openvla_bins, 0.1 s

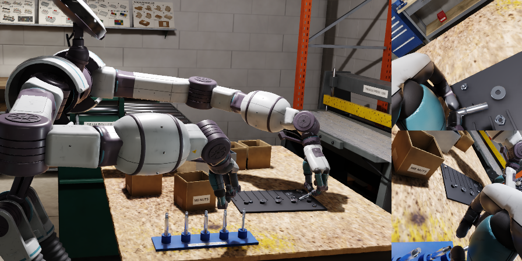R 89 207 1442, 15 96 24, 35 -28 89, 6, tips 24 40 133, 27 77 135, 9 54 92. L 407 220 1797, -4 98 21, -32 -21 92, 0, tips 24 -45 133, 27 -70 135, 9 -54 85. Base. Camera 615, 4 -98 -21

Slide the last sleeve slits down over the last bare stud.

134 113 135 132 126 121 12 128 128 128 128 128 128 128 128 128 128 124 127 128 128 128 1 128 128 128 128 128 128 128 128 128 128 128 128
